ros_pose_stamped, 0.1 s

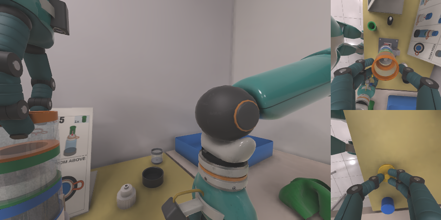R 331 -106 35, 0 1 -100, 97 26 0, 7, tips 0 -12 146, 12 12 146, -12 11 147. L 336 126 267, -1 0 -100, 93 38 -1, 50, tips 0 34 145, 12 -34 146, -12 -33 147. Base. Camera 196 -12 283, 99 -13 -7, -13 -99 0
right_pose: {position: {x: 0.3312, y: -0.1061, z: 0.0347}, orientation: {x: -0.610, y: -0.793, z: -0.003, w: 0.002}}
right_gripper: {position: 0.0068}
right_thumb: {thumb_x: 0.0000, thumb_y: -0.0120, thumb_z: 0.1457}
right_index: {index_x: 0.0115, index_y: 0.0124, index_z: 0.1463}
right_middle: {middle_x: -0.0115, middle_y: 0.0113, middle_z: 0.1469}
left_pose: {position: {x: 0.3360, y: 0.1261, z: 0.2671}, orientation: {x: -0.557, y: -0.830, z: 0.003, w: 0.002}}
left_gripper: {position: 0.0504}
left_thumb: {thumb_x: 0.0000, thumb_y: 0.0342, thumb_z: 0.1451}
left_index: {index_x: 0.0115, index_y: -0.0336, index_z: 0.1462}
left_middle: {middle_x: -0.0115, middle_y: -0.0330, middle_z: 0.1466}
base: {forward: 0.0000, left: 0.0000, turn_left: 0.000}

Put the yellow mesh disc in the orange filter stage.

right_pose: {position: {x: 0.3313, y: -0.1060, z: 0.0345}, orientation: {x: -0.610, y: -0.793, z: -0.003, w: 0.003}}
right_gripper: {position: 0.0004}
right_thumb: {thumb_x: 0.0000, thumb_y: -0.0090, thumb_z: 0.1457}
right_index: {index_x: 0.0115, index_y: 0.0084, index_z: 0.1468}
right_middle: {middle_x: -0.0115, middle_y: 0.0066, middle_z: 0.1469}
left_pose: {position: {x: 0.3361, y: 0.1262, z: 0.2686}, orientation: {x: -0.558, y: -0.830, z: 0.001, w: 0.002}}
left_gripper: {position: 0.0577}
left_thumb: {thumb_x: 0.0000, thumb_y: 0.0397, thumb_z: 0.1451}
left_index: {index_x: 0.0115, index_y: -0.0396, index_z: 0.1462}
left_middle: {middle_x: -0.0115, middle_y: -0.0390, middle_z: 0.1465}
